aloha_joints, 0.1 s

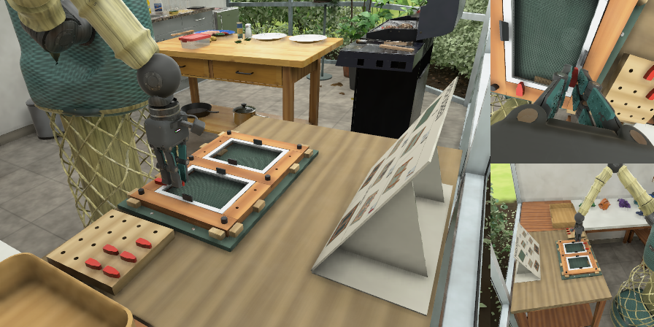R joints 142 31 1 114 -50 -34 24, 647 -406 80, -1 -1 -100, 0 -100 1, 13. Torso joints 681. Base. Camera 1161 -937 493, -46 75 -48, 87 49 -5
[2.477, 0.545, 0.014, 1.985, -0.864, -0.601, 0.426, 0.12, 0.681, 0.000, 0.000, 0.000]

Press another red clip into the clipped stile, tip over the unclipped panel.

[2.478, 0.459, 0.048, 2.069, -0.842, -0.535, 0.525, 0.00, 0.681, 0.000, 0.000, 0.000]
